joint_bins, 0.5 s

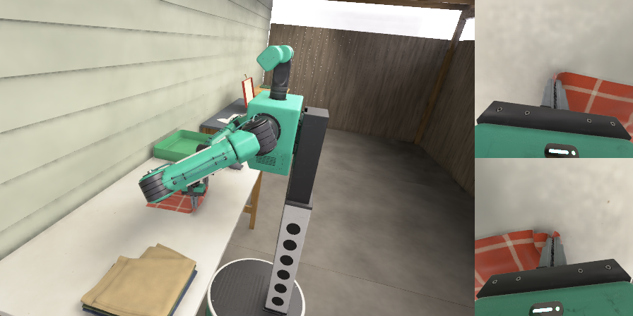R joints 52 39 -89 114 58 -84 -20, 402 -140 41, -10 -2 -100, -99 -11 10, 3. L joints 61 33 -102 115 61 -76 4, 374 90 41, -10 -1 -99, 99 10 -10, 2. Torso joints 758. Base. Camera -64 1203 845, 20 -89 -40, -96 -26 10

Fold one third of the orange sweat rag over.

139 115 138 97 179 107 103 11 135 127 143 102 187 121 88 4 128 128 128 128
